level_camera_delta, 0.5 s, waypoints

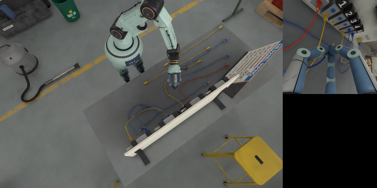R 146 1094 482, 2 52 -86, -85 -44 -28, 5, tips 0 -11 146, 6 3 143, -10 10 146. Base. Camera 2083, -8 93 36, 100 8 0

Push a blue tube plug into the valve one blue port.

R509499460504457501495t500508496i497498498m508491495
